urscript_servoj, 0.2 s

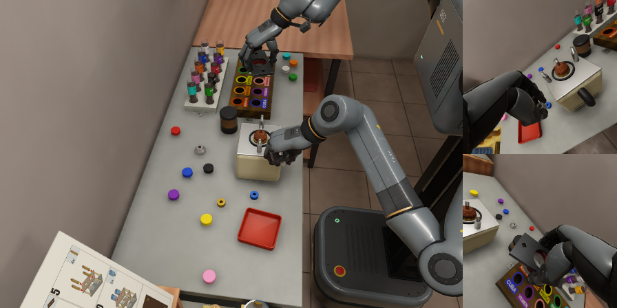R joints 53 82 -65 131 50 -53 56, 540 -172 1016, 1 0 -100, 94 33 1, 52, tips 16 9 124, 26 78 125, 6 77 125, -14 43 57. L joints 9 47 -42 139 9 -87 61, 444 136 947, 0 -1 -100, -100 0 0, 10, tips 16 -30 123, 24 -57 125, 6 -58 124, -14 -43 56. Torso joints 705. Base. Camera 472 717 1642, 12 -64 -76, -99 -16 -2
servoj([0.9271, 1.4299, -1.1320, 2.2863, 0.8711, -0.9183, 0.9739]) # right
rq_move(117) # right
set_thumb([0.016, 0.009, 0.124]) # right
set_index([0.026, 0.078, 0.125]) # right
set_middle([0.006, 0.077, 0.125]) # right
set_ring([-0.014, 0.043, 0.057]) # right
servoj([0.1542, 0.8181, -0.7326, 2.4264, 0.1521, -1.5270, 1.0642]) # left
rq_move(228) # left
set_thumb([0.016, -0.030, 0.123]) # left
set_index([0.024, -0.057, 0.125]) # left
set_middle([0.006, -0.058, 0.124]) # left
set_ring([-0.014, -0.043, 0.056]) # left
set_torso([0.705])
set_base([0.000, 0.000, 0.0000])

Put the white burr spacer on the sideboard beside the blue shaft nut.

servoj([0.9333, 1.4328, -1.1282, 2.2887, 0.8816, -0.9230, 0.9709]) # right
rq_move(156) # right
set_thumb([0.018, 0.030, 0.122]) # right
set_index([0.025, 0.067, 0.124]) # right
set_middle([0.006, 0.067, 0.122]) # right
set_ring([-0.013, 0.043, 0.057]) # right
servoj([0.0611, 0.8479, -0.7806, 2.3666, 0.0470, -1.4038, 1.1195]) # left
rq_move(255) # left
set_thumb([0.018, -0.042, 0.120]) # left
set_index([0.023, -0.048, 0.122]) # left
set_middle([0.006, -0.053, 0.122]) # left
set_ring([-0.013, -0.043, 0.056]) # left
set_torso([0.702])
set_base([0.000, 0.000, -0.0003])
